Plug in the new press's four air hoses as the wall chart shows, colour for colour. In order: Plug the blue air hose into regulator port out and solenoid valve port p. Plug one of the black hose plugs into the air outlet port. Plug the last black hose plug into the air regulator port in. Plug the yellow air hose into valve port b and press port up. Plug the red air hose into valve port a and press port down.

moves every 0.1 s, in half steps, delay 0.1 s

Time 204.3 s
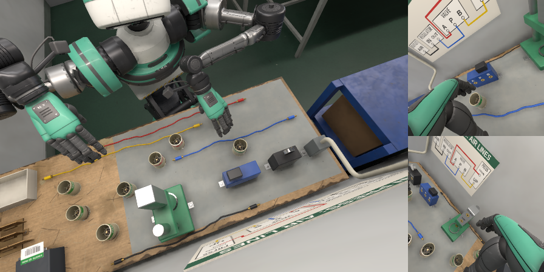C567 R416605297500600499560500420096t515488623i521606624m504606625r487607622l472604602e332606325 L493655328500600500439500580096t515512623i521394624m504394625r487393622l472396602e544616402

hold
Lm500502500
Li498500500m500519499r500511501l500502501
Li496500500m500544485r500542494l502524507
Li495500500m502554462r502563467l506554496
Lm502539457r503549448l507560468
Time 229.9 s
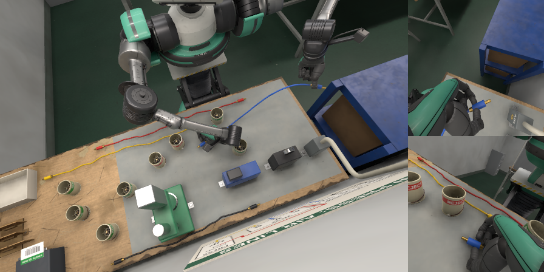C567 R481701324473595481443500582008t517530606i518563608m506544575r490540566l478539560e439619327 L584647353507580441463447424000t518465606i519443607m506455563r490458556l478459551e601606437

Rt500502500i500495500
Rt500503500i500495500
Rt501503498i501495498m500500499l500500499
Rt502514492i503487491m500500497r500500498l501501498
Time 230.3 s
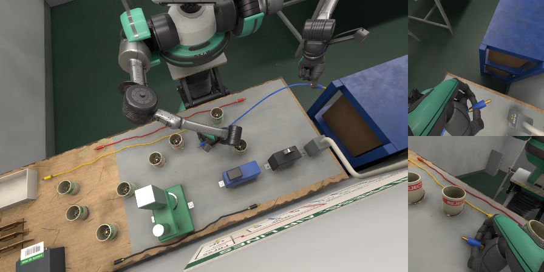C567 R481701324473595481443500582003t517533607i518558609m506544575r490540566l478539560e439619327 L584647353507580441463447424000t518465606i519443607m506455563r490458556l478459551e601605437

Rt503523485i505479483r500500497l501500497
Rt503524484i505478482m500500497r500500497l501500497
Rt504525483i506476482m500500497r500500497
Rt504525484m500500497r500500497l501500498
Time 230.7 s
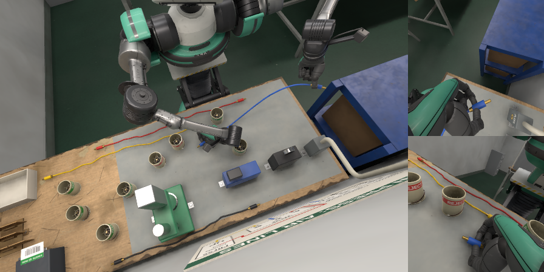C567 R481701324473595481443500582000t518535605i519557607m506544571r490540563l479539557e439619327 L584647353507580441463447424000t518465606i519443607m506455563r490458556l478459551e601605437

Rm500500497r500500497l501501498
Rm500500497r500500497l500500498
R497500500t503524483m500500497r500501497l500500498
hold
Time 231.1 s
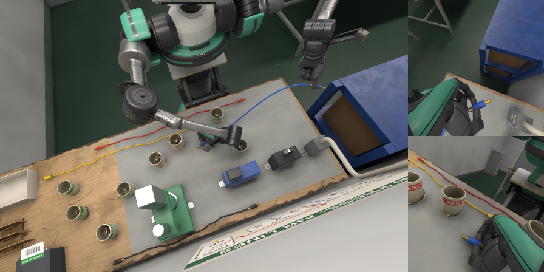C567 R481701324473595481443500582000t518536606i518557608m507544567r490540560l479540554e439619327 L584647353507580441463447424000t518465606i519443607m506455563r490458556l478459551e601605437

Rm500500497r500501498l500501498
hold
hold
R501490501m500501499r499501499l500501499 L499498501
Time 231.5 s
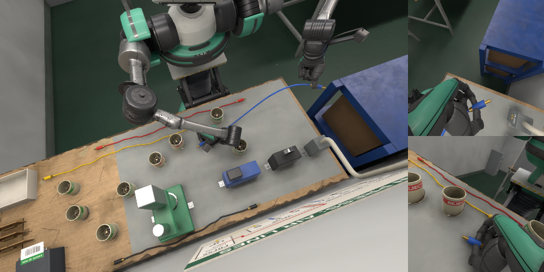C567 R481701324473595481443500582000t518536606i518557608m507544564r490541557l479540552e439619327 L584647353507580441463447424000t518465606i519443607m506455563r490458556l478459551e601605437

R501480501 L497496500
R504464502 L496494498
R504448502500498500500i506475481r500502499l500501500 L496494498
R506426503499496499500 L493496498501502499500
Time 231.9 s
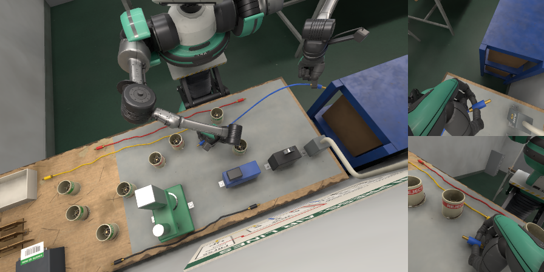C567 R481697324473595481443500582000t518536606i518557608m507545563r490542556l478541551e438617327 L584647353507580441463447424000t518465606i519443607m506455563r490458556l478459551e601605437

R508410503496492496500 L490500498
R508400503493490496500e486436511 L489502497504504499500
R507396504493486496500e492420518 L487504498504504499500
R500406506490480493500e487418524 L480506502506506497500
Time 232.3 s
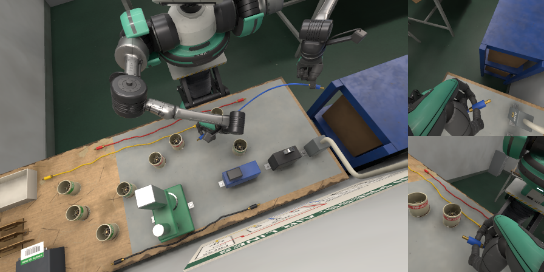C567 R483679325477595477439504579000t518536606i518557608m507545563r490543555l478542551e436607328 L582647353507581442462448423000t518465606i519443607m506455563r490458556l478459551e601604435

R491424508488472490500e470436520 L473508506509506495500
R481442507485464484500 L464506509510508493500
R476456506484458480500 L457508513513510493500
R473462509485456476500 L453510514513512493500
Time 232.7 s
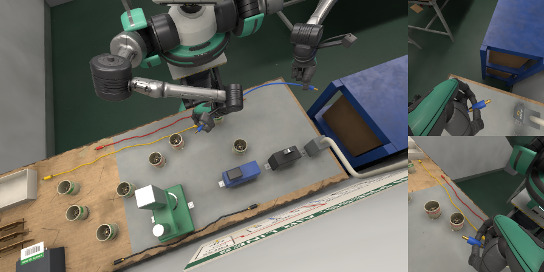C567 R482662326491593465425517564000t518536606i518557608m507545563r490543555l478542551e429593333 L577648354507584446456454423000t518465606i519443607m506455563r490458556l478459551e600601431

R474462508487456474500 L454510513513512493500
R484470501488456476500 L456512503510514493500
R499482493491456479500 L458518488509518495500e483474459
R528504477496458484500 L461528459504526499500
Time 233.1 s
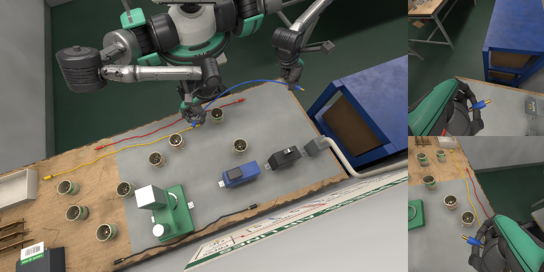C567 R478654327521588457414537534000t518536606i518557608m507545563r490543555l478542551e412588336 L567651356507588453447464423000t518465606i519443607m506455563r490458556l478459551e598597424

R555524459499460487500 L466538433501532501500
R575538448499460490500 L471544414497538503500
R582544444500460492500 L471546406496540504500
R584548446500460492500 L470546404494540506500
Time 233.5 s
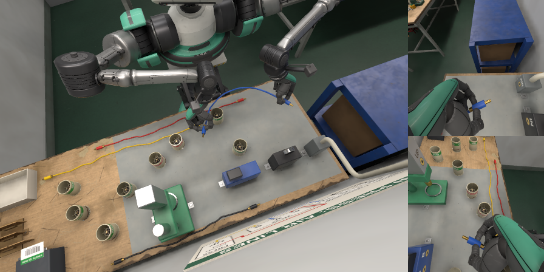C567 R489658319542584464412547506000t518536606i518557608m507545563r490543555l478542551e411592334 L559658344498589454431465436000t518465606i519443607m506455563r490458556l478459551e594594412

R578550448500462492500 L471548409496538507500e477510444
R565552458500468494500 L475552424497534506500
R552556467500476494500 L482558443497526503500t503477485i505524481r500499499
R534564481500484494500 L487566463497518503500
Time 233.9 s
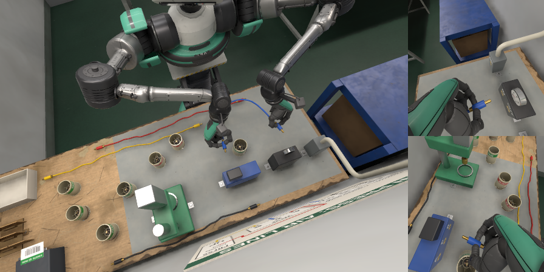C567 R505668309553582478415551483000t518536606i518557608m507545563r490543555l478542551e421599330 L552669325482588455418461458000t518465606i519443607m506455563r490458556l478459551e589597400

R523568489500488497500 L492566477497512503500
R516568493501492499500 L493566484497508503500
R514562495500494497500 L495562486497508500500
R510548496499494499500 L496550490
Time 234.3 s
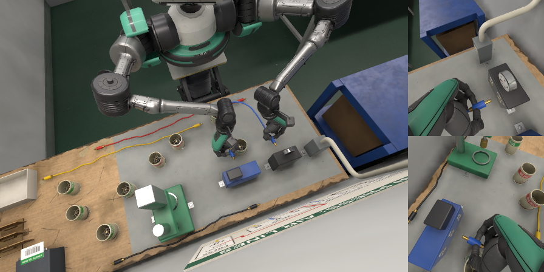C567 R511682306557581484419552475000t518536606i518557608m507545563r490543555l478542551e426607328 L550683319476587456415459467000t518465606i519443607m506455563r490457556l478459551e587603394

R506532497 L496532493499504501500
R503514500500498500500 L497514497
R501504501t503523484i506475480
hold
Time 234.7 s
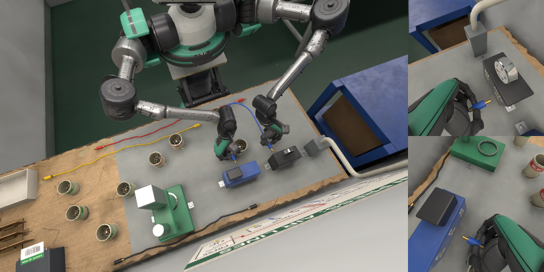C567 R513690305558580486420553472000t518536606i518557608m507545563r490543555l478542551e428611327 L549691317474586457414459470000t518465606i519443607m506455563r490457556l478459551e586607391

hold
R500498492503498500500 L506500494506498500500
R502498484507498502500 L512500489511498503500
R503498480508498503500 L509500486508498503500
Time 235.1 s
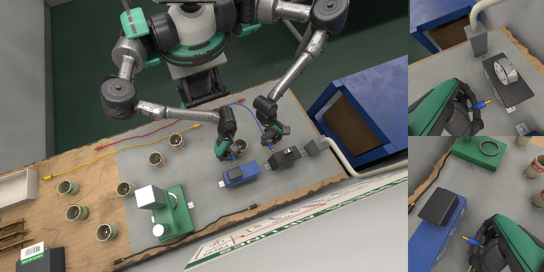C567 R513689304558581487420553472000t518536606i519557608m507545563r490543555l478542551e428611327 L550691317474587459414459468000t518465606i519443607m506455563r490457556l478459551e586607391

R503498480507498502500 L506500486
R503498483 L506498486
R503498489 L505498487
R505498490 L503498492
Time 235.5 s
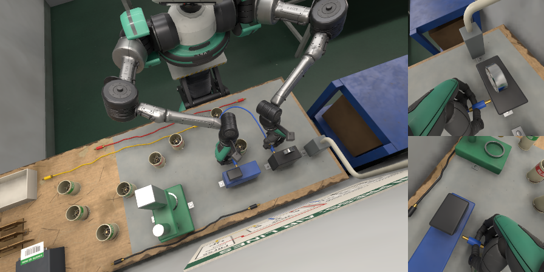C567 R514689301557582491420553473000t518536606i519557608m507545563r490543555l478542551e429612327 L551691314473588461415459467000t518465606i519443607m506455563r490457556l478459551e585608389

R505498487
hold
hold
hold
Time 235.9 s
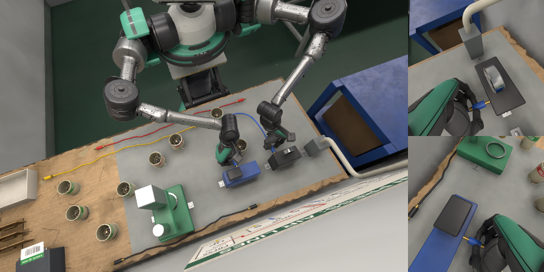C567 R514689300557582491420553474000t517536605i518557608m507545563r490543555l478542551e429613327 L551691313473588461415459467000t518465606i519443607m506455563r490457556l478459551e585608389

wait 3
L500500497
hold
hold
R500500503
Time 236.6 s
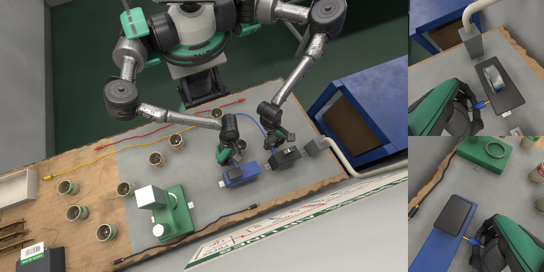C567 R514689300557582491420553474000t517536605i518557608m507545563r490543555l478542551e429613327 L551691313473588461415459467000t518465606i519443607m506455563r490457556l478459551e585608389

R495500513
R491500525
R488498531
R489498529
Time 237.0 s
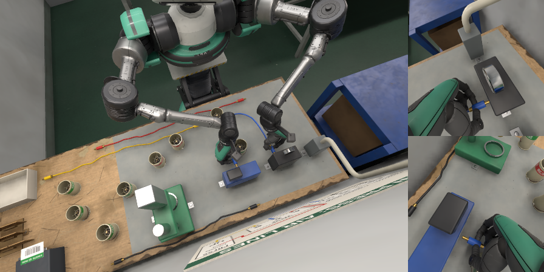C567 R514689302557582491420553473000t517536606i519557608m507545563r490543555l478542551e428612327 L551691313473588461415459467000t517465606i519443607m506455563r490457556l478459551e585608389

R492500524
R494500514501500501500
hold
hold
